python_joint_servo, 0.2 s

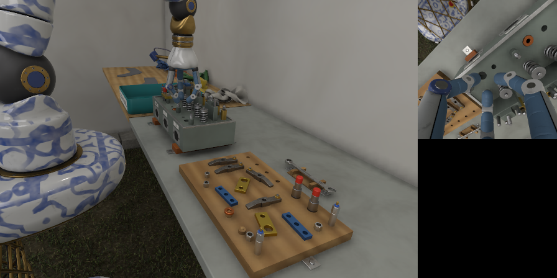R joints -34 16 -15 114 7 51 -3, 431 154 143, 0 2 -100, 94 33 1, 24, tips 0 -20 147, 17 10 147, -17 10 147. Torso joints 514. Base. Camera 163 -577 354, 41 82 -41, 90 -43 4
arm.servo_j([-0.602, 0.272, -0.254, 1.982, 0.116, 0.887, -0.056])
arm.gripper.move(0.024)
arm.move_thumb(0.000, -0.020, 0.147)
arm.move_index(0.017, 0.010, 0.147)
arm.move_middle(-0.017, 0.010, 0.147)
torso.move(0.514)
base.move(0.000, 0.000, 0.000)

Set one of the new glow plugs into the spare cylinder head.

arm.servo_j([-0.494, 0.225, -0.264, 2.067, 0.099, 0.849, -0.308])
